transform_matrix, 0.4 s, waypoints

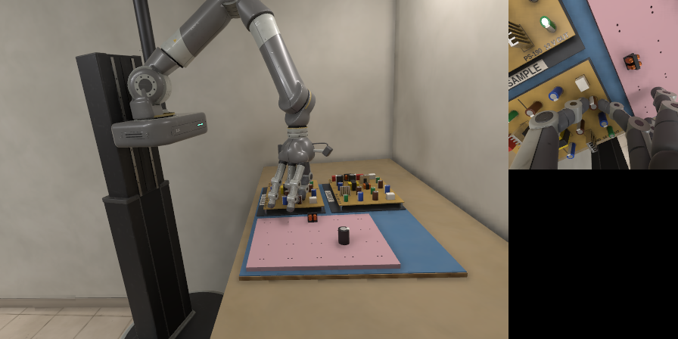R 535 23 63, -2 -7 -100, -21 -97 7, 13, tips 0 -19 176, 30 105 171, 0 17 178, -30 106 171. Base. Camera 780 -785 381, -42 87 -26, 91 40 -10
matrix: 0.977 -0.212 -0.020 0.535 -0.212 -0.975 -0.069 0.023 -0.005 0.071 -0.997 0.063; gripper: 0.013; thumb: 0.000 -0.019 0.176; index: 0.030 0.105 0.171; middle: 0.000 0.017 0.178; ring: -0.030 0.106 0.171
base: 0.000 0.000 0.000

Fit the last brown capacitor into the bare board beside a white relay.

matrix: 0.977 -0.211 -0.019 0.535 -0.212 -0.975 -0.069 0.023 -0.004 0.071 -0.997 0.062; gripper: 0.020; thumb: 0.000 -0.023 0.176; index: 0.030 0.110 0.168; middle: 0.000 0.021 0.178; ring: -0.030 0.110 0.168
